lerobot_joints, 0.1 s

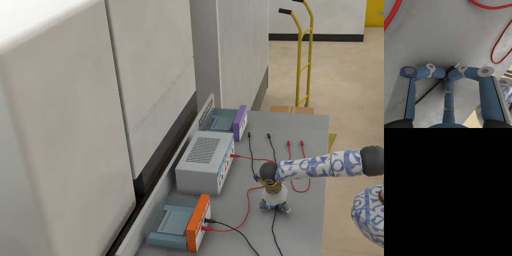R joints -69 61 -67 90 31 71 157, 499 136 3, -5 -45 -89, -91 -34 22, 8, tips 0 -14 131, 9 5 126, -9 8 132. Torso joints 510. Base. Camera 325 1571 1109, 28 -84 -47, -96 -28 -7
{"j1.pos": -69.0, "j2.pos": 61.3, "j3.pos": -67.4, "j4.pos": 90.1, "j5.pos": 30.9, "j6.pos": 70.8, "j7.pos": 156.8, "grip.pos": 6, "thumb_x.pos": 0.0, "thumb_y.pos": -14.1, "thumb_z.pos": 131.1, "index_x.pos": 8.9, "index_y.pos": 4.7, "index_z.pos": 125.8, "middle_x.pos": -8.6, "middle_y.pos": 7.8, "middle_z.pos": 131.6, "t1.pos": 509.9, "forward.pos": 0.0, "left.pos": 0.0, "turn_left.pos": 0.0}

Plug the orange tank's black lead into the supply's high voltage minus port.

{"j1.pos": -68.8, "j2.pos": 61.6, "j3.pos": -67.0, "j4.pos": 90.1, "j5.pos": 31.0, "j6.pos": 70.8, "j7.pos": 156.6, "grip.pos": 0, "thumb_x.pos": 0.0, "thumb_y.pos": -8.0, "thumb_z.pos": 128.0, "index_x.pos": 10.4, "index_y.pos": 5.4, "index_z.pos": 129.9, "middle_x.pos": -0.4, "middle_y.pos": -2.3, "middle_z.pos": 124.1, "t1.pos": 509.6, "forward.pos": 0.1, "left.pos": 0.0, "turn_left.pos": 0.0}
